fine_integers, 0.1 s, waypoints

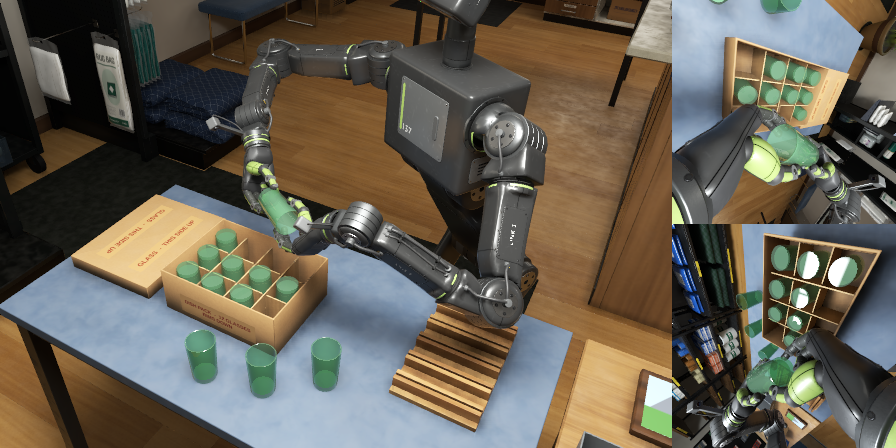R 472 -51 260, 3 100 1, 34 0 -94, 28, tips 15 17 124, 16 75 125, 7 44 69, -10 40 61, -21 39 56. L 468 30 258, -1 -100 0, -34 0 94, 55, tips 16 -12 124, 24 -83 126, 6 -80 125, -10 -43 55, -22 -42 51. Base. Camera 906 922 981, -43 -68 -60, -86 51 3
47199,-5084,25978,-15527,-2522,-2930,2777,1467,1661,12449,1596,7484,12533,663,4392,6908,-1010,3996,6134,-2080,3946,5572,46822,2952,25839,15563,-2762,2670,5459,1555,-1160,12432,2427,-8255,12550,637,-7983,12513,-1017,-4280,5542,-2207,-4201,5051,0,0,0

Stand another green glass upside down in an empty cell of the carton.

47219,-5692,25691,-15533,-2521,-2945,1322,1660,4246,11848,1850,4849,11842,663,4392,6608,-1018,4003,5921,-2011,3942,5550,46849,3549,25513,15595,-2828,2695,7802,1496,-85,12446,2427,-9355,12550,642,-9296,12531,-1011,-4023,6317,-2110,-3948,5722,-10,31,-3
